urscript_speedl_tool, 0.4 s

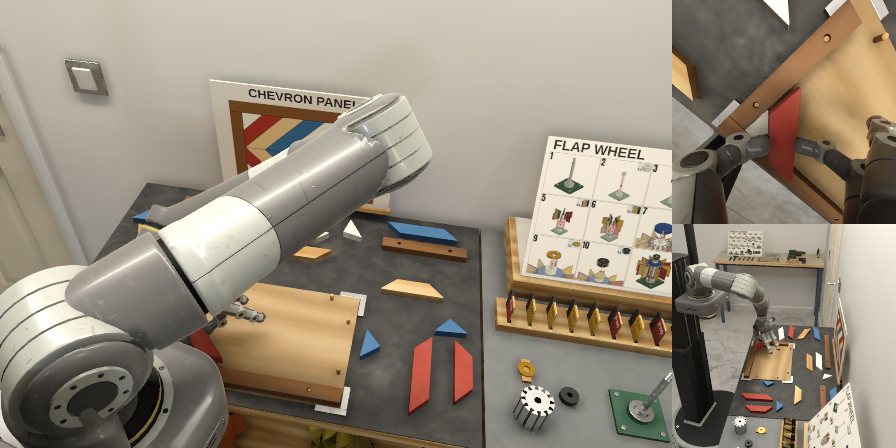R -240 890 622, 2 100 1, 82 -2 57, 27, tips 0 -28 158, 30 111 168, 0 22 160, -30 117 164. Base. Camera 1794, 2 69 73, 100 -3 0

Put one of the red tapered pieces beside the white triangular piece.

speedl(in_tool([0.001, -0.001, 0.035, -0.03, 0.00, -0.02]), a=5)
rq_move(235)
set_thumb([0.000, 0.000, 0.000])
set_index([0.000, 0.000, 0.000])
set_middle([0.000, 0.000, 0.000])
set_ring([0.000, 0.000, 0.000])
set_base([0.000, 0.000, 0.000])
